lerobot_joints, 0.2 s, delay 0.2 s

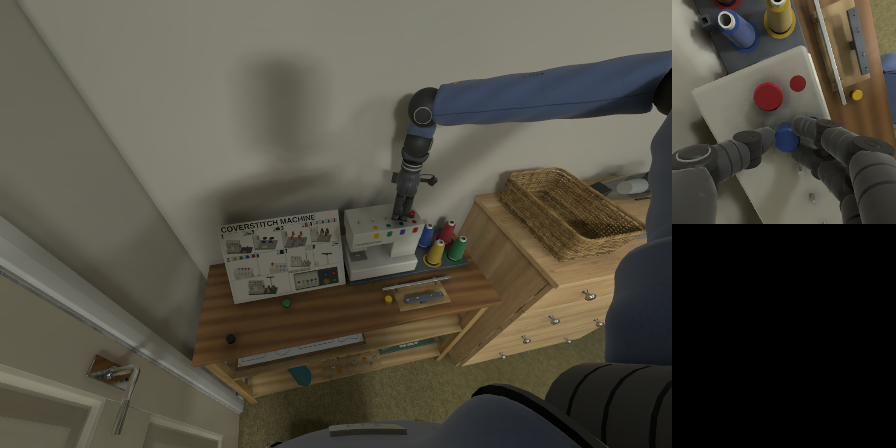R joints 109 53 -121 108 -71 6 -11, 720 -381 276, 1 1 -100, -90 44 0, 15, tips 0 -19 176, 15 17 177, -15 18 178. Torso joints 818. Base. Camera 136 -26 876, 68 -15 -71, -22 -98 0
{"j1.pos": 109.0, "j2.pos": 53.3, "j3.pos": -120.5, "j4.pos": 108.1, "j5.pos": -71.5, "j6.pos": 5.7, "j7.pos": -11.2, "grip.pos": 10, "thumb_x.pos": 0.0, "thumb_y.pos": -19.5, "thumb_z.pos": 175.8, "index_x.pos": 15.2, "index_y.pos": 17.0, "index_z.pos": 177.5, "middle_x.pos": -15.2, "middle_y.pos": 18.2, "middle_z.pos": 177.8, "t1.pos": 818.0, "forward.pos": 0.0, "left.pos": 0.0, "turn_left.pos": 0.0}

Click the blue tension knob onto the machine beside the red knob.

{"j1.pos": 108.5, "j2.pos": 53.0, "j3.pos": -121.5, "j4.pos": 107.8, "j5.pos": -70.2, "j6.pos": 5.3, "j7.pos": -11.3, "grip.pos": 0, "thumb_x.pos": 0.0, "thumb_y.pos": 6.8, "thumb_z.pos": 162.5, "index_x.pos": 15.2, "index_y.pos": -1.6, "index_z.pos": 169.6, "middle_x.pos": -15.2, "middle_y.pos": -6.7, "middle_z.pos": 166.9, "t1.pos": 817.9, "forward.pos": -0.1, "left.pos": 0.0, "turn_left.pos": 0.0}
